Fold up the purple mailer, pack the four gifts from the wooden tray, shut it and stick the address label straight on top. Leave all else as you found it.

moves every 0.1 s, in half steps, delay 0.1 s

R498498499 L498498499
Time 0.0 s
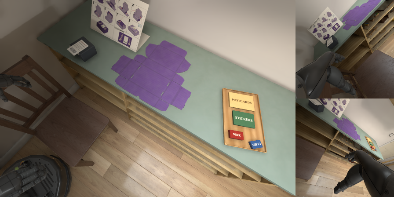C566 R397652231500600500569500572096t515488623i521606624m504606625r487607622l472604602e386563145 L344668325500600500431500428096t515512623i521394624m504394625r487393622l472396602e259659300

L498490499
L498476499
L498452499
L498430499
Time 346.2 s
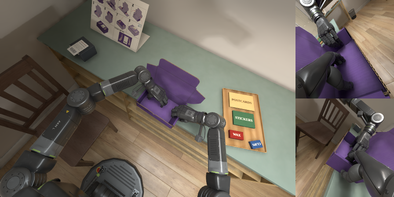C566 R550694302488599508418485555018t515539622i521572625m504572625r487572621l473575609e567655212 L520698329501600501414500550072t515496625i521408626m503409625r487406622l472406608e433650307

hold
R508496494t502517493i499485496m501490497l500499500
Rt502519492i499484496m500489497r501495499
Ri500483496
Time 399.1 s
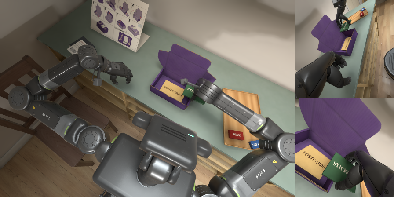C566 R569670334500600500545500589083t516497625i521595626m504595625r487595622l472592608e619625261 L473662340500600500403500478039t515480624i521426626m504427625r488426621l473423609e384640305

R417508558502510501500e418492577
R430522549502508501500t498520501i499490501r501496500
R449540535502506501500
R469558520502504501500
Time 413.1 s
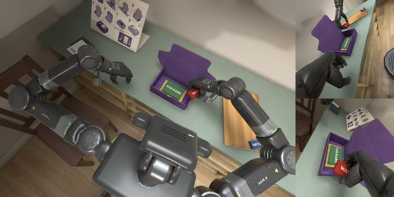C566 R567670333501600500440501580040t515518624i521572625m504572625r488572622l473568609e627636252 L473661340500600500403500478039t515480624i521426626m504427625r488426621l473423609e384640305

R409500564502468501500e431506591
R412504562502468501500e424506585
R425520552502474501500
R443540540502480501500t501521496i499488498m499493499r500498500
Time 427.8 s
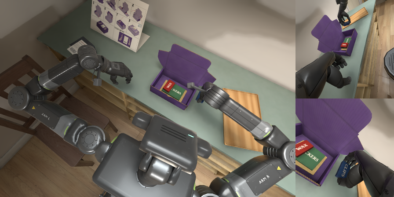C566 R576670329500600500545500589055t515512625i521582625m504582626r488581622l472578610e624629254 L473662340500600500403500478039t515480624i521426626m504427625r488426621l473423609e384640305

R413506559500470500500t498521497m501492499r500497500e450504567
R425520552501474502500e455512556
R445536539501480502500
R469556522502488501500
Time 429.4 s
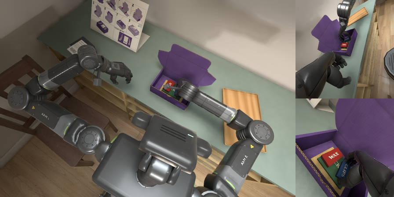C566 R554691345500600500521500598055t515512625i521582625m505582625r487581621l472578610e612641272 L473662340500600500403500478039t515480624i521426626m504427625r488426621l473423609e384639305

hold
R503496497
R504496495
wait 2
R501496498
hold
Rt500511499i500495500m500496500r500499500
Rt500499500i500499500m500499500r500499500
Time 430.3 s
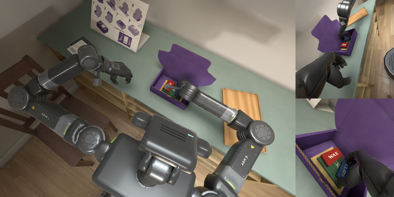C566 R554691345500600500521500598055t515512625i521582626m504582625r487581621l472578610e612641271 L473662340500600500403500478039t515480624i521426626m504427625r488426621l473423609e384639305

Ri500501500m500501500r500501500l500501500
Rt500499500i500502500m500502500r500502500l500502500
Rt500499500i500503500m500503500r500503500l500503500
Rt500498500i500503500m500503500r500503500l500504500
Rt500493500i500507500m500507500r500508500l500512499
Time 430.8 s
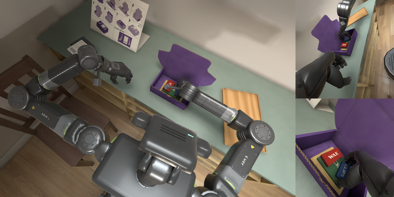C566 R554691345500600500521500598060t515509625i521585626m504584626r487584621l472581610e612641271 L473662340500600500403500478039t515480624i521426626m504427625r488426621l473423609e384639305

Rt500494500i500505500
hold
Rm500501500
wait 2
R501496498
R501490498
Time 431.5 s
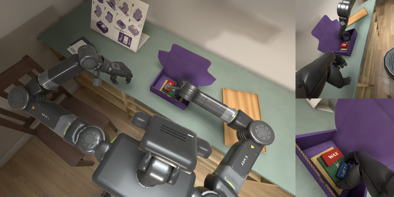C566 R554691345500600500521500598073t515503625i521590626m504591626r487591621l473591609e612641271 L473662340500600500403500478039t515480624i521426626m504427625r488426621l473423609e384639305

R501474498e500480500
R501456498
R501436496
R501420496
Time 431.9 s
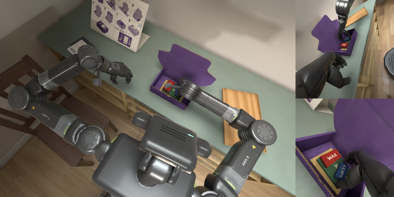C566 R554687345500600501521500598073t515503625i521590626m504591626r487591621l473591609e612637271 L473662340500600500403500478039t515480624i521426626m504427625r488426621l473423609e384640305

R501420498
R501438498
R501462498e496476499
R501480498
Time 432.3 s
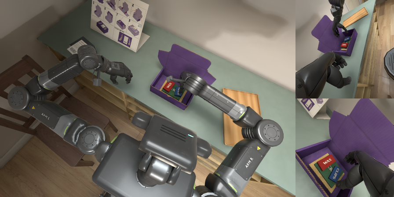C566 R554672345500600500521500598073t515503625i521590626m504591626r487591621l473591609e612631271 L473662340500600500403500478039t515480624i521426626m504427625r488426621l473423609e384639305

hold
hold
hold
R512492487t500505500i500495500m500495500r500494500l500494501 L510490501500494500500t500502500i500498500m500498500r500498500l500498500
R522484475t500510500i500490500m500489500r500488500l500489501 L520482503500488500500
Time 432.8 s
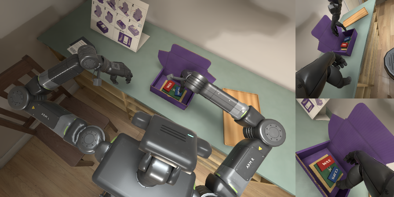C566 R554670345500600500521500598073t515503625i521590626m504591626r487591621l473591609e611629271 L473662340500600500403500478039t515480624i521426626m504427625r488426621l473423609e384639305

R539470457t500511500i500489500m500488500r500488500l500490500 L536470506500480500500m500498500
R551462444t500510500i500491500m500495500r500495500 L547460511500472500500
R565454433t500503500m500495500r500496500l499500499 L556452514500464500500
R568454428t500503500l499500500e549482422 L560448515502462501500
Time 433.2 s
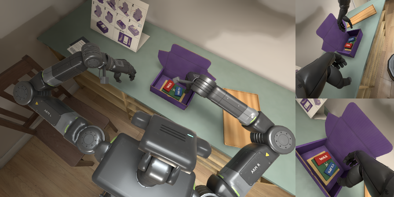C566 R561665337500600501521499598050t515514625i521578626m504579626r487579621l473579610e618627263 L479657342500600500406500465042t515482624i521425626m504424625r488424621l473422609e389638312

R569450426i500497500m500498500 L562446515502462501500
R567450425t500511498i500493499m500497499l500499500 L562448515500462500500
R569450426t500502500i500499500m500499500 L558452514500462500500
R569450424t500499500i500502500 L553456513500466500500
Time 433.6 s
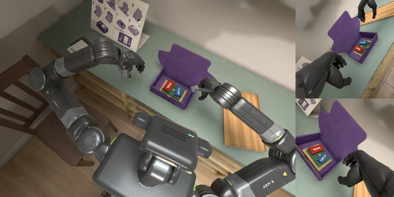C566 R574656323500600501521499598040t515519624i521573625m504576625r487577622l472579609e628625247 L492647346500600500419500442042t515482624i521425626m504424625r488424621l473422609e402633326

R569450426i500504500 L541464509500474500500
R567450425498500499500e521494410 L527474506500482500500
R563452431 L512486501502492501500
R557456437
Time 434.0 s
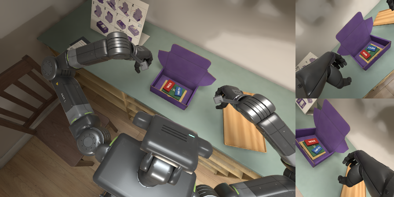C566 R589646308500600501521499598042t515518624i521576625m504575626r487576622l472578609e633624228 L500640348500600499432500427042t515482624i521425626m504424625r488424621l473422609e413628334

R543468452
R530478467
R515488483 L500500500
hold
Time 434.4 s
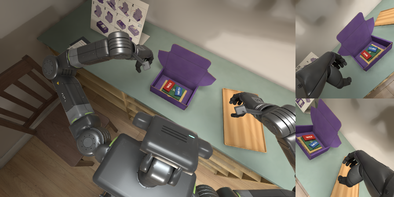C566 R598640298500600500521500598042t515518624i521576625m504575626r487576622l472578609e635625216 L501639348500600500432500426042t515482624i521425626m504424625r488424621l473422609e414627334

hold
hold
hold
hold
hold
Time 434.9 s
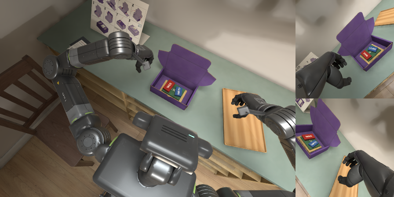C566 R599639298500600500521500598042t515518624i521576625m504575626r487576622l472578609e635625216 L501639348500600500432500427042t515482624i521425626m504424625r488424621l473422609e414627334

R496498499 L498496499
hold
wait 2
L499498498
B494507497
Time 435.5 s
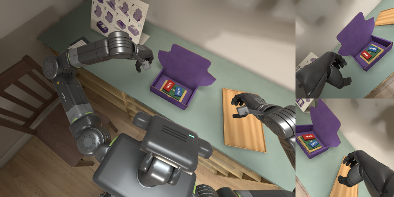C566 R598639298500600500521500598042t515518624i521576625m504575626r487576622l472578609e635625216 L501639349500600500432500427042t515482624i521425626m504424625r488424621l473422609e414627334

B485519492
B475531486
B468539483
B465543481
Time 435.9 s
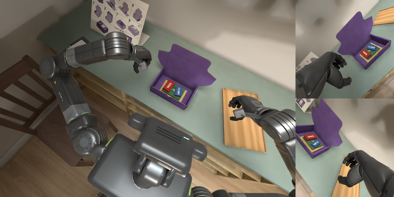C566 R593640294499600500523500597042t515518624i521576625m504575626r487576622l472578609e627625212 L497639347499600500431500428043t515482624i521425626m504424625r488424621l473422609e408627334

B468540483
R508504502 B474532486
B484520491
hold
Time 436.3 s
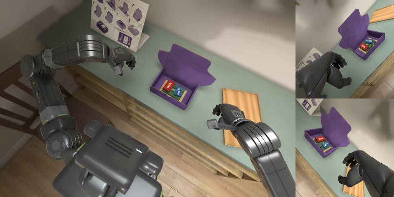C566 R573639285500600500527500596042t515518624i521576625m504575626r487576622l472578609e605625201 L479639343501600500427500431043t515482624i521425626m504424625r488424621l473422609e393627334

R513504499499502502500
hold
R500498500
hold
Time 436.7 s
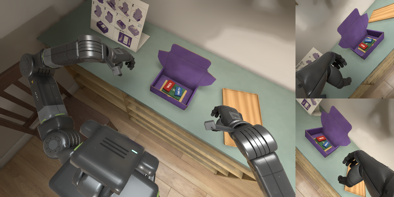C566 R574640284499600500529500596042t515518624i521576625m504575626r487576622l472578609e603625200 L480639342500600500427500432043t515482624i521425626m504424625r488424621l473422609e392627335

hold
hold
hold
R498494514502500501500 L509498511
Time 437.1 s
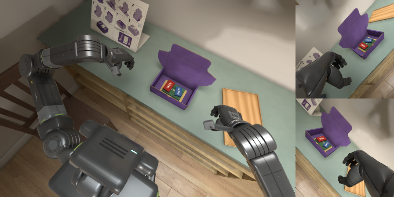C566 R572639284500600500529500596042t515518624i521576625m504575626r487576622l472578609e603625200 L479639342500600500427500432043t515482624i521425626m504424625r488424621l473422609e392627334

R493486531502500499500 L519500528500498500500
R488476559505500497500 L535502553
R483468582507500498500 L550504574500496500500
R481462598509500498500 L560504590500496500500
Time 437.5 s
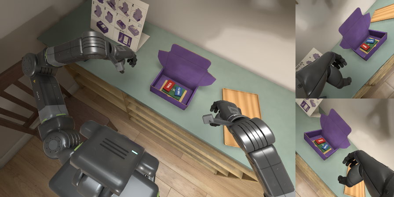C566 R572637291500600501529498596042t515518624i521576625m504575626r487576622l472578609e603623206 L483639348500600500427500431043t515482624i521425626m504424625r488424621l473422609e395627336

R481460603509500496500 L563502593500496500500e567494521
R481458605511500497500 L565502593502496499500e570490518
R479460604511500497500 L566502591502496499500
R483464605511502497500 L572506583502496499500
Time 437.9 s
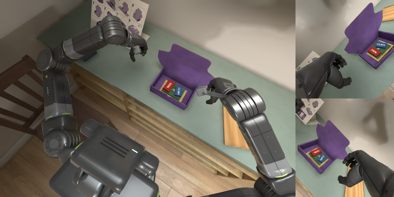C566 R568630312502600507529493596042t515518624i521576625m504575626r487576622l472578609e598617224 L496640367499600499429499429043t515482624i521425626m504424625r488424621l473422609e408626340

R488470609509504496500 L581508575
R498478612507508498500e450480582 L588510564502498499500
R507486610504512499500e444482582 L587510552
R511492607502516499500e439488578 L571508535
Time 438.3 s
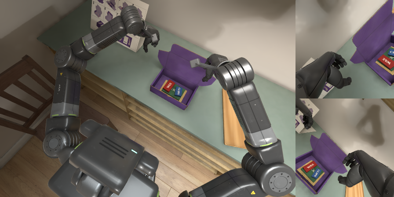C566 R566624335504599512531488594042t515518624i521576625m504575626r487576622l472578609e589613242 L511642383500600499431499428043t515482624i521424626m504424625r488424621l473422609e426626343

R512494597502514499500e435490575 L548500520
R510496576502512499500 L523498508
R507498550502508499500
R504496524
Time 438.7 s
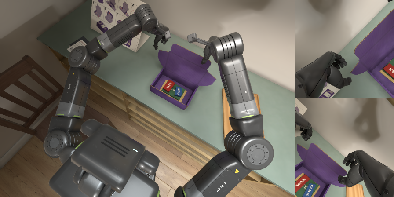C566 R568623355505599512540487591042t515518624i521576625m504575626r487576622l472578609e577610257 L522644389500600499431499428043t515482624i521424626m504424625r488424621l473422609e438625342

R503498505502502499500
hold
hold
hold
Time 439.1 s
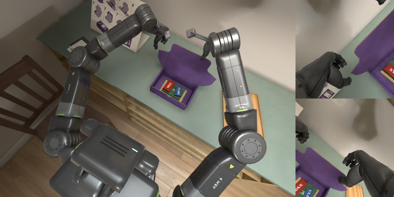C566 R569623358506599513541486590042t515518624i521576625m504575626r487576622l472578609e574610259 L522644389500600500431500428043t515482624i521424626m504424625r488424621l473422609e438625342

hold
R501512498t500503500i500498500m500497500r500497500l500498500 L501510498
R504528499t500505500i500495500m500494500r500495500l500496500 L502526499
R506546500t500505500r500495500l500496500 L502546499
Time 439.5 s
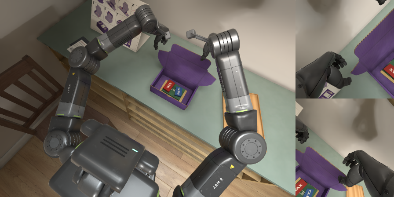C566 R569625358506599513541486590040t515519624i521575625m505574626r487575622l472577609e575611259 L522645389500600500431500428043t515482624i521424626m504424625r488424621l473422609e438625342

R506550500t500504500i500496500m499494500r500495500l500495500 L505556497e492524506
R504544499t500504500i500496500m499494500r500495500l500495500 L503552497
R501534496t500504500i500496500m500494500r500495500l500495500 L503538497
R499522496t500504500i500496500m500494500r500495500l500495500 L501518496
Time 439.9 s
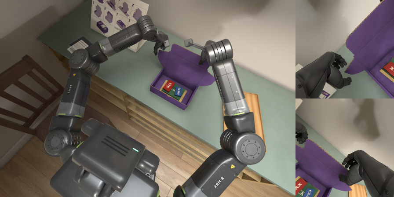C566 R570634359506599513541486590027t515525624i521569625m504566626r487568622l472571609e578616258 L523656389500600500431500428043t515482624i521424626m504424625r488424621l473422609e436630343

R499516496t500504500i500496500m500494500r500495500l500495500
R501508498t500504500i500496500m500494500r500495500l500495500
Rt500504500i500495500m500494499r500495500l500494500
Rt499504500i500495500m500494499r500495500l500494500
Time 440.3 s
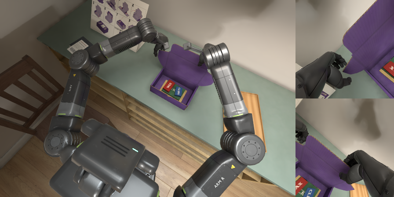C566 R570638358506599513542486590016t516530624i521564625m504558626r487562622l472564609e580618258 L523658389500600500431500428043t515482624i521424626m504424625r488424621l473422609e436632343

R499498498t499505500i500495500m500494500r500495500l500494500
Rt500505500i500495500m500495500r500495500l500494500
Rt500505500i500495500r500495500l500494500
Rt500505500i500495500r500495500
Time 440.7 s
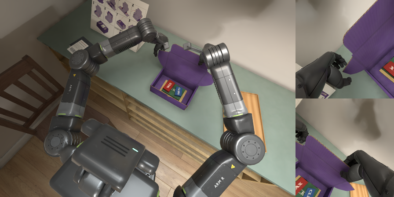C566 R570638358506599513541486590004t515535625i521557625m504551625r487555622l472556610e580618258 L523658389500600500431500428043t515482624i521424626m504424625r488424621l473422609e436632343

Rt500501500i500495500
Rt501508498i500496499m500497499r500496500l500497500
R501500498t503524490i499489495m501493496r500496500l500496500
R501504498t505538479i498482490m501489493
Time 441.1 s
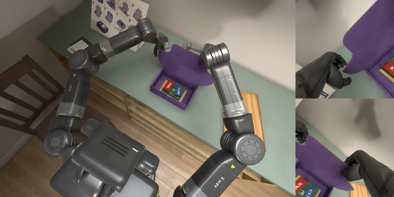C566 R570638358506599513541486590000t515538625i521553625m504551626r487550622l472552610e580618258 L523658389500600500431500428043t515482624i521424626m504424625r488424621l473422609e436632343

R499508498t506540475i498479488m501487492r502493497e500500500
R499514498t505539476m502486492r502492496
R499518498t505538477i497478489l501497499
R500522500 L500500500
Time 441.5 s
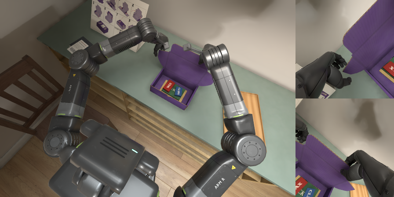C566 R570638358506599514541485590000t516541623i521553625m505551625r487549622l472550610e580618257 L523657388500600500431500428043t515482624i521424626m504424625r488424621l473422609e436631343

R502524501
hold
Rt506539476m501487493r502493497
hold
hold
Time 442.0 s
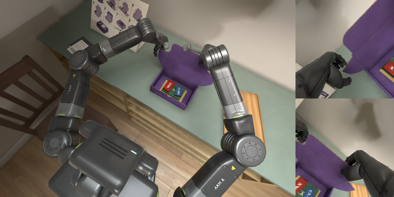C566 R570638358506599514541485590000t516541623i521553625m504551625r487549622l472549609e580618257 L523658389500600500431500428043t515482624i521424626m504424625r488424621l473422609e436632343

hold
hold
L502496499
hold
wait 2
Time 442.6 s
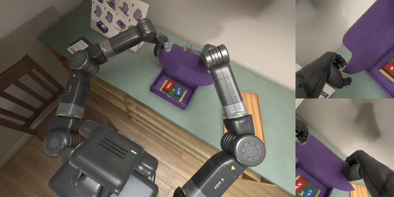C566 R570638358506599514541485590000t516541623i521553625m503551625r488549622l472549609e580619257 L523658389500600500431500428043t515482624i521424626m504424625r488424621l473422609e436632343

L493498490
L481498478
L469500462503500497500
L467500449505500495500
L476500439508500494500
